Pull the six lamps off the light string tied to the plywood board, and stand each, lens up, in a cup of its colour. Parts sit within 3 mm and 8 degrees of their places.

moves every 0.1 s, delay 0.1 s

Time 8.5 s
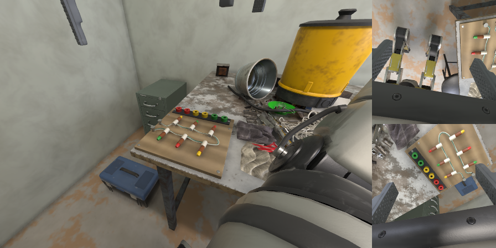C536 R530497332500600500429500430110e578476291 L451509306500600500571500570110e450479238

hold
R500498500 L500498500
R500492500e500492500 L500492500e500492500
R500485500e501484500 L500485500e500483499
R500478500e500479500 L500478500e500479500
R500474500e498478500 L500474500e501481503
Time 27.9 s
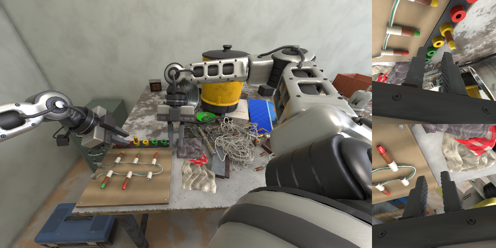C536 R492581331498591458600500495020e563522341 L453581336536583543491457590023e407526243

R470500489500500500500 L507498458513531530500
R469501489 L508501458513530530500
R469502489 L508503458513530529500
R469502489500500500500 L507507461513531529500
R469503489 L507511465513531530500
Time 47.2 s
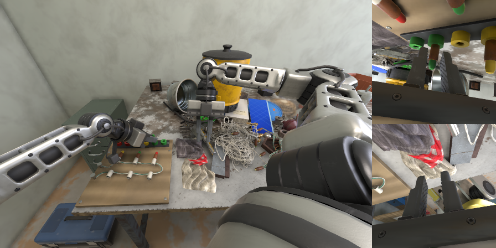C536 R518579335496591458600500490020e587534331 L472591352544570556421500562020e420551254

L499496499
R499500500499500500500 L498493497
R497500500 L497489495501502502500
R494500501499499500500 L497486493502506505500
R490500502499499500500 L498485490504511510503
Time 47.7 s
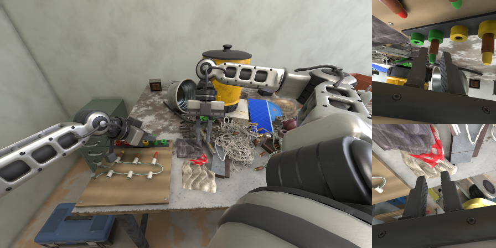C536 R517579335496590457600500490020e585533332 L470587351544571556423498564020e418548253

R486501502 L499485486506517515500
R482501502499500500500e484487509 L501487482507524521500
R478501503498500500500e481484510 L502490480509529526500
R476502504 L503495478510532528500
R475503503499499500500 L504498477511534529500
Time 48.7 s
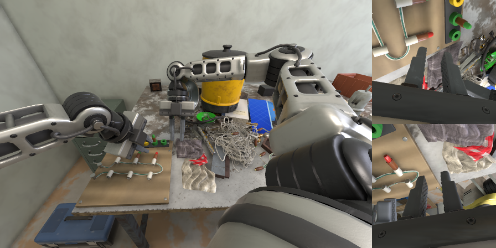C536 R493581338497588452600499492020e561522342 L473582329521585547544448573023e413531250

R475505504499500501500 L505510488511533529500
R476505504 L503510491511533529500
R478505503499499500500 L502509495510532528500e506485502
R482506503 L501506498509529525500e507484502
R486506502 L500503499508524521500
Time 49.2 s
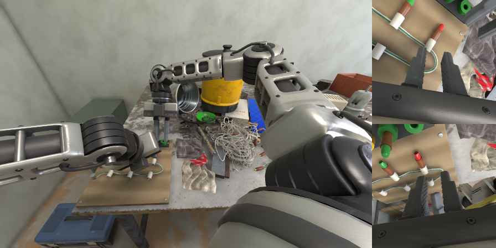C536 R480584340497587450600499494020e547522345 L475587324507582556596479519023e416523251

R491505501 L500501500506518515500
R495504501 L500500500503511510500
R498503500 L500500500501506505500
hold
R500500500 L500500500500500500500
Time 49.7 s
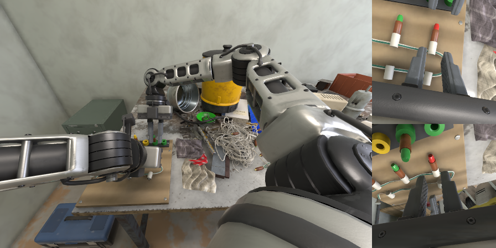C536 R476586340497587450600499493020e544523345 L475588324504579561600500493023e417520251

hold
hold
R500507497 L500505506
R500514494 L501511511
R500517493 L501515513500499500500
R499517492500500501500e498504501 L500515512501499500500
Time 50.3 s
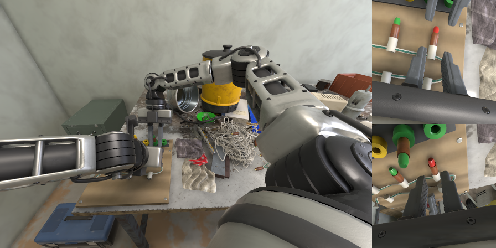C536 R476591338497587450600499493020e544525345 L476592328504579561600500494023e420523253

R499517493e499501500 L501514509
R500514495e497504501 L501512507
R500509498 L500509504
R500505499 L500505502
L500502501
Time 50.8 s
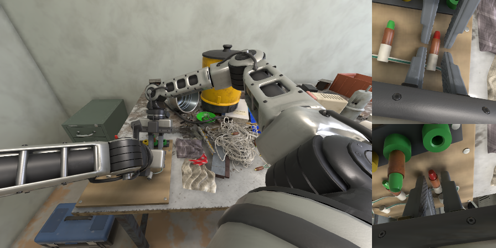C536 R476598336496587450600500494020e544526345 L476597331504578562600500494023e421527255

hold
R500500500
R500500500500500500480 L500500500500500500478
hold
hold
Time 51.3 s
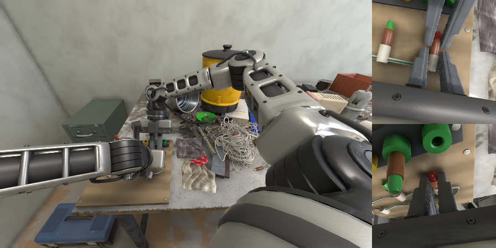C536 R476598336497587450600500494011e544526346 L476598331504578562600500494013e421527256

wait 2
R500500502 L500499498
R500500504 L500499496
R500500507 L500500495
R501500511 L500500493
R501500513 L500500490
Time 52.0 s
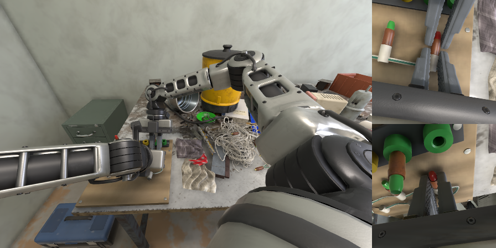C536 R476598338496586450600500493011e543527346 L476598330504578562600500494013e421527255

R501499508 L500498493
L499499497
R500500501
L500500500
hold
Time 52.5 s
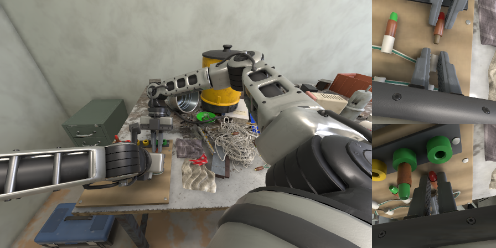C536 R476597340496587450600500493011e543527346 L476597328504578562600500494013e420527254

hold
hold
hold
hold
L500500500500500500510
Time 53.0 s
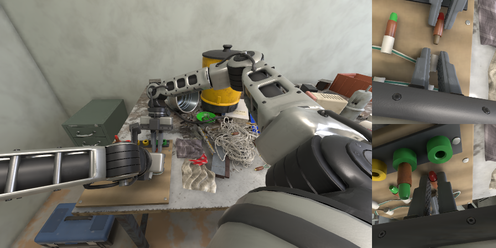C536 R476597340496587450600500493011e543527346 L476597328504578562600500494013e420527254

L500500500500500500508
hold
hold
hold
hold
